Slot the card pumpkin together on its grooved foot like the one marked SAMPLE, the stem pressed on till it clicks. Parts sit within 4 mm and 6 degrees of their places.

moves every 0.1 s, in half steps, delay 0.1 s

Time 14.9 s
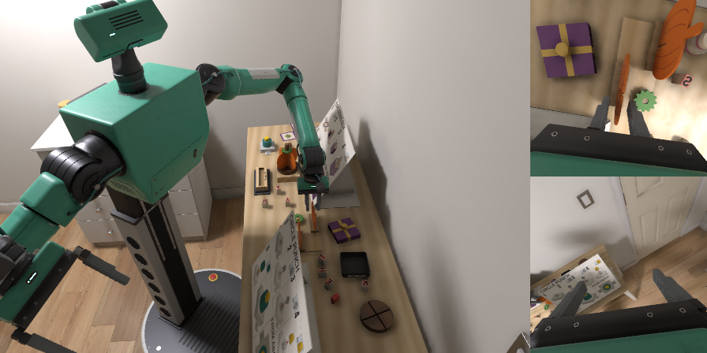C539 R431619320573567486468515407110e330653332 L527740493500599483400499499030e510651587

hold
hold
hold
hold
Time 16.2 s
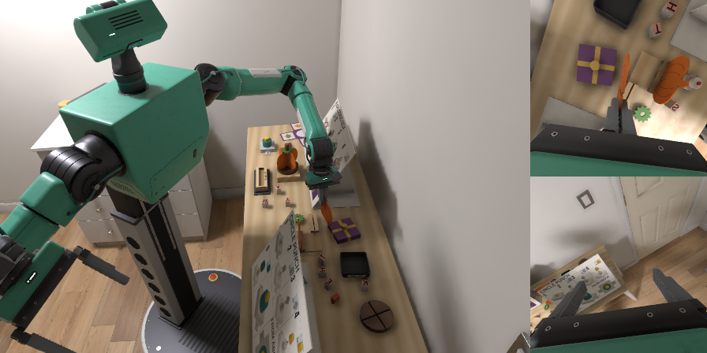C539 R431619320573567486468515407110e330653332 L537725484505599484404500471002e515652581

L550492437499464499500
L548494434501464499500
L545496431501464499500
L542498429500464497500
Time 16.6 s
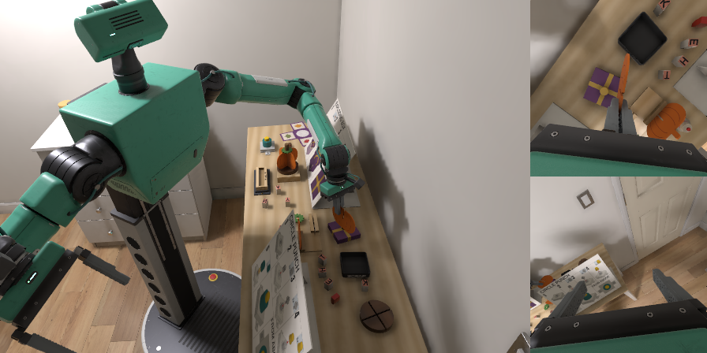C539 R431619320573567486468515407110e330653332 L549723469509599486416500446002e521659567

L539498428500464497500e525520420
L534498428499464499500e524516416
L529498427499464499500
L527500424499464499500
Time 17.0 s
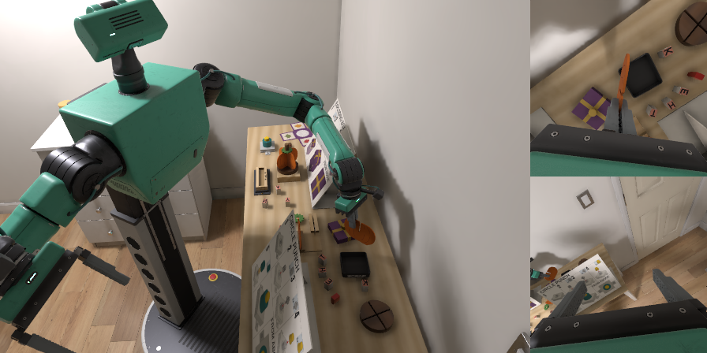C539 R431619320573567486468515407110e330653332 L557723453513599489434500425002e527664549

L522498423501464499500
L518498421501464499500
L513496421500464497500
L508498422499464499500
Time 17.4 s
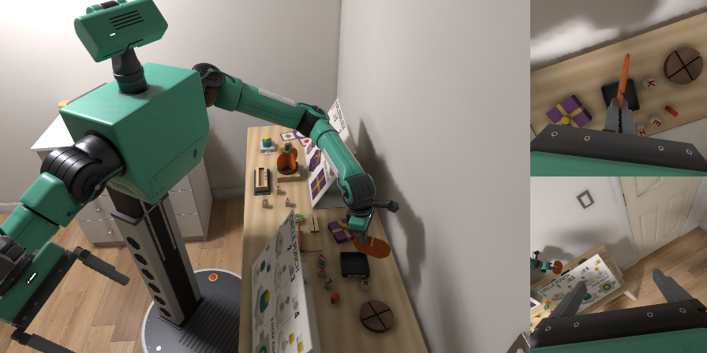C539 R431619320573567486468515407110e329653332 L562724435515599493457501410002e529667529

L504498421499464499500
L501496421499464499500
L497498419500464497500
L493502421499464499500
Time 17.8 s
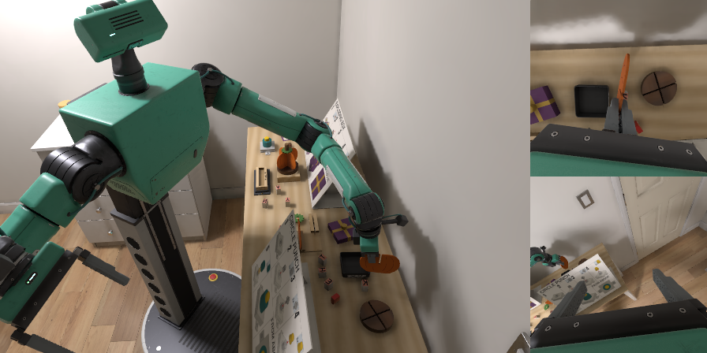C539 R431619320573567486468515407110e329653332 L563724417517599498484500401002e528668508

L488504422499464499500
L487508423499464499500
L486516428500464497500
L485526436501466499500
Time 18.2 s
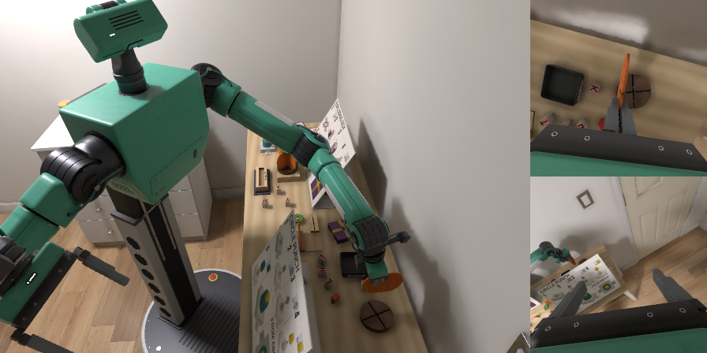C539 R431619320573567486468515407110e329653332 L561725399517599502511500401002e522667487

L488532459500472500500
L492532480499480499500
L497522494499490499500
hold
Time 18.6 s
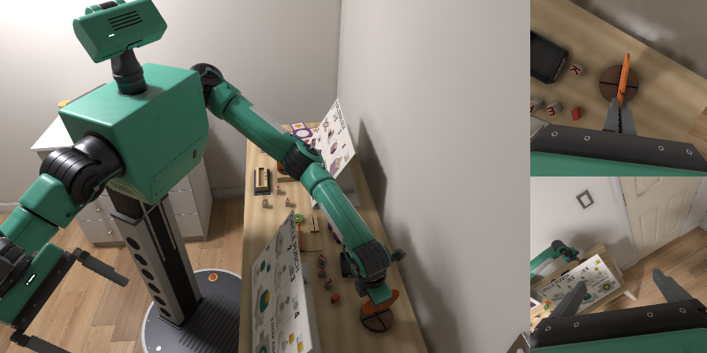C539 R430619320573567486468516407110e330653332 L559732389516598507533501405002e515666471

hold
hold
L497498503
L496502504
